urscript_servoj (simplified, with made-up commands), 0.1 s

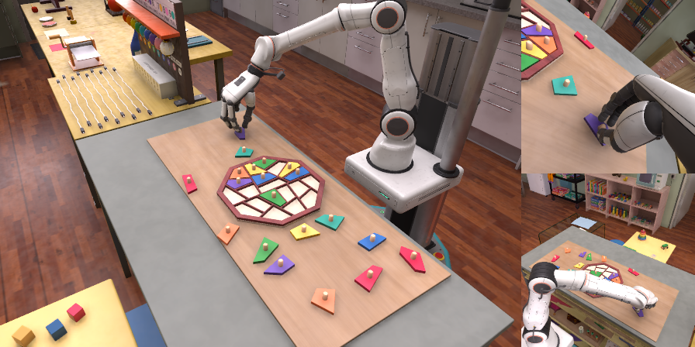R joints 51 9 108 27 52 -87, 496 -356 50, 0 0 -100, 100 -4 0, 12, tips 21 49 177, 34 82 179, 9 84 178, -14 57 94, -30 55 84. Torso joints 376. Base. Camera 1097 796 797, -41 -69 -60, -85 52 -1
servoj([0.8894, 0.1547, 1.8807, 0.4636, 0.9010, -1.5146])
rq_move(232)
set_thumb([0.021, 0.049, 0.177])
set_index([0.034, 0.082, 0.179])
set_middle([0.009, 0.084, 0.178])
set_ring([-0.014, 0.057, 0.094])
set_little([-0.030, 0.055, 0.084])
set_torso([0.376])
set_base([0.000, 0.000, 0.0000])

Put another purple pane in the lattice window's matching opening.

servoj([0.8910, 0.1602, 1.8960, 0.4906, 0.8788, -1.5351])
rq_move(251)
set_thumb([0.021, 0.054, 0.177])
set_index([0.034, 0.075, 0.179])
set_middle([0.009, 0.078, 0.178])
set_ring([-0.014, 0.057, 0.093])
set_base([0.000, 0.000, 0.0001])
